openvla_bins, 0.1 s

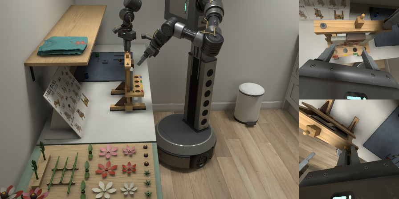R -139 -311 1788, -2 86 51, -78 -34 53, 13. L -50 -229 1687, -62 59 52, 22 -50 84, 82. Base. Camera 1734, 1 -86 -51

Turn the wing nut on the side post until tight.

128 128 128 127 166 152 18 128 128 128 128 128 128 190 128 128 128
